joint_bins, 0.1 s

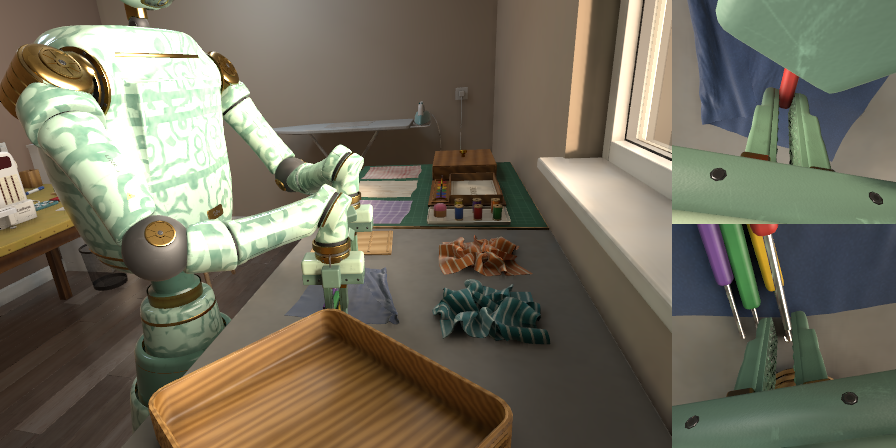R joints 45 19 -63 87 79 -112 -8, 441 -98 21, 0 -1 -100, 99 16 0, 14. L joints 36 8 -46 92 80 -137 18, 427 60 64, 0 0 -100, -99 -13 0, 10. Torso joints 370. Base. Camera 670 -792 454, -28 90 -33, 96 27 -8

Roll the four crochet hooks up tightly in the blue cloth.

127 128 128 128 127 130 127 31 128 128 128 128 128 128 128 18 128 128 128 128
